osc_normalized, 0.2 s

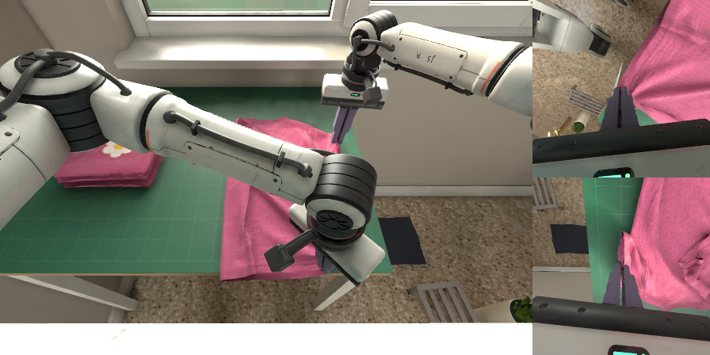R 595 -186 823, 1 0 -100, 13 99 0, 4. L 273 -112 822, 0 -14 -99, 76 64 -9, 3. Base. Head 0 55. Camera 142 0 1292, 57 0 -82, 0 -100 0

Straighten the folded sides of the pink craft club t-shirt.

[0.004, 0.065, 0.063, 0.003, -0.020, 0.011, 0.92, 0.000, 0.030, 0.005, 0.000, 0.000, 0.000, 1.00, 0.000, 0.000, 0.000, 0.000, 0.000]
